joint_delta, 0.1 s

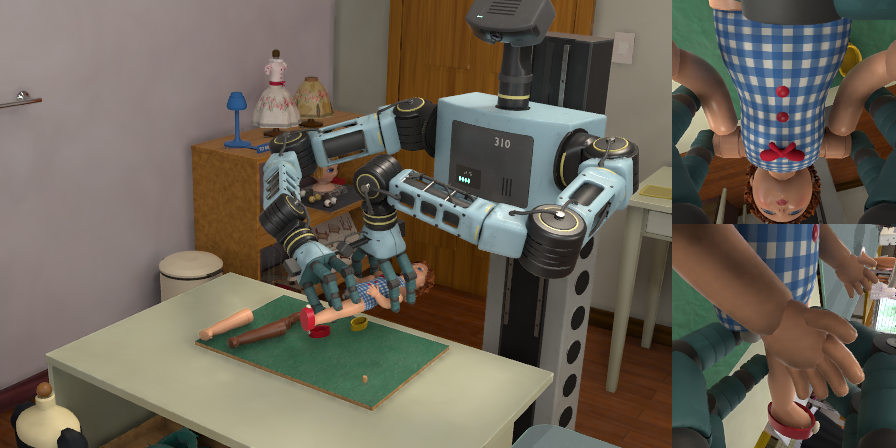R joints 70 44 -83 96 -58 39 126, 506 -2 116, 9 85 -51, 12 50 86, 22, tips 19 -19 130, 19 20 131, -19 16 130, -19 -17 130. L joints 75 18 -73 95 88 -102 158, 405 0 126, -18 -6 -98, -14 -99 9, 95, tips 19 55 131, 19 -57 131, -19 -54 131, -19 53 131. Torso joints 496. Base. Camera 1448 972 733, -65 -69 -32, -73 68 2

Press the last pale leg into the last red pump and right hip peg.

R500502501501500500498503t500497500i500503500m500503500r500497500 L501498500498500500500485t500465499i500555493m499554492r500447491 B500500500
